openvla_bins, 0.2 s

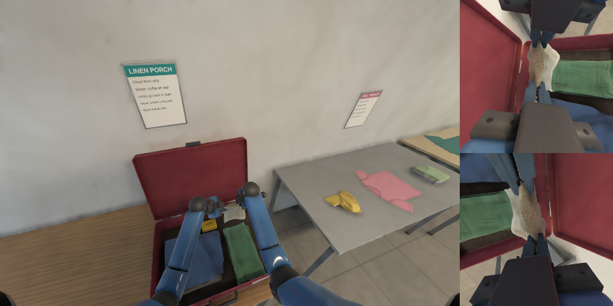R 64 276 848, -11 52 85, -29 -83 47, 8. L -34 298 824, 44 35 82, 22 85 -48, 8. Base. Head 0 38. Camera 996, 0 -79 -61

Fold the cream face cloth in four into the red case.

128 137 135 128 128 128 13 128 137 135 128 128 128 12 128 128 128 128 128
